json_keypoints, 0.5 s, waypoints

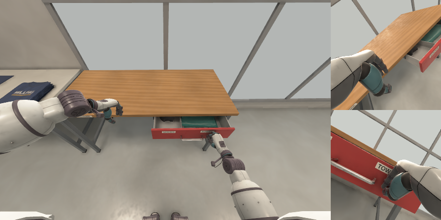R 552 -334 727, 60 10 -79, 80 0 60, 0, tips 20 49 152, 30 64 155, 6 60 153. L 562 294 975, 0 -1 -100, -96 29 -1, 40, tips 21 -27 153, 30 -88 155, 6 -88 154. Base. Head 0 49. Camera 157 0 1499, 66 0 -75, 0 -100 0
{"right": {"points": [480.2, -346.1, 822.1, 544.3, -333.8, 720.8, 560.2, -333.7, 732.9], "thumb": [19.9, 48.6, 151.7], "index": [30.1, 63.9, 154.7], "middle": [6.0, 60.3, 152.8]}, "left": {"points": [561.9, 296.0, 1094.6, 533.5, 303.2, 974.3, 591.2, 285.6, 974.8], "thumb": [21.2, -27.5, 153.0], "index": [29.6, -88.1, 154.9], "middle": [5.9, -88.3, 154.3]}, "base": [0.0, 0.0, 0.000], "head": [0.000, 0.849]}

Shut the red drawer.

{"right": {"points": [574.0, -345.9, 823.1, 637.5, -333.7, 721.5, 653.9, -333.6, 733.8], "thumb": [20.0, 50.6, 151.6], "index": [30.2, 61.9, 153.7], "middle": [5.4, 62.7, 154.0]}, "left": {"points": [562.2, 296.1, 1094.3, 533.6, 303.2, 974.1, 591.6, 285.5, 974.5], "thumb": [21.3, -27.6, 153.0], "index": [29.6, -88.0, 154.9], "middle": [5.4, -88.6, 154.9]}, "base": [0.0, 0.1, 0.000]}
